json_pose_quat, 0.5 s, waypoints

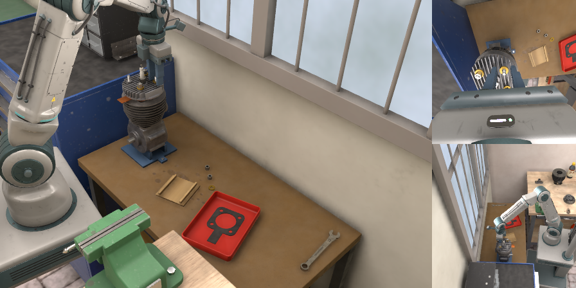R 480 182 271, 0 1 -100, 10 -100 -1, 30. Base. Camera -38 -881 943, 45 65 -61, 83 -56 2
{"arm": {"position": [0.480, 0.182, 0.271], "rotation": [0.003, -0.999, -0.048, 0.001], "gripper": 0.030}, "base": [0.000, 0.000, 0.000]}

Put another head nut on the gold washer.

{"arm": {"position": [0.492, 0.157, 0.321], "rotation": [0.007, -0.990, -0.139, 0.001], "gripper": 0.026}}
